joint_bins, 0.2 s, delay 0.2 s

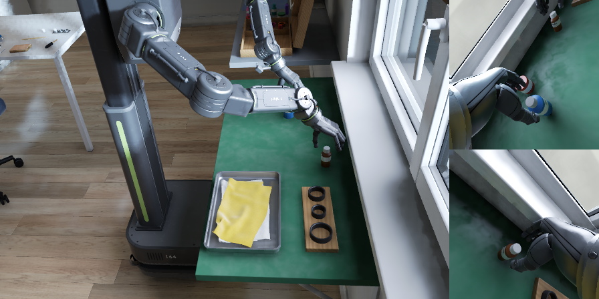R joints 63 43 -89 78 40 -44 58, 618 -243 86, 0 0 -100, 100 -2 0, 53, tips 12 7 105, 18 72 105, 3 72 105, -11 72 102, -23 75 92. L joints 85 28 -125 101 29 -41 87, 508 56 91, 0 0 -100, -91 42 0, 62, tips 12 -2 105, 18 -76 105, 3 -77 105, -10 -77 102, -23 -75 92. Torso joints 743. Base. Camera 457 -1319 901, -12 79 -61, 99 9 -9

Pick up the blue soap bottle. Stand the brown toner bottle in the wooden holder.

124 123 127 119 125 134 129 135 128 131 128 128 126 128 128 126 128 128 127 128 129 126 128 119 127 130 121 119 130 130 172 128 128 128 128 129 128 128 129 128 128 129 128 128 128 128 128 128 128 128
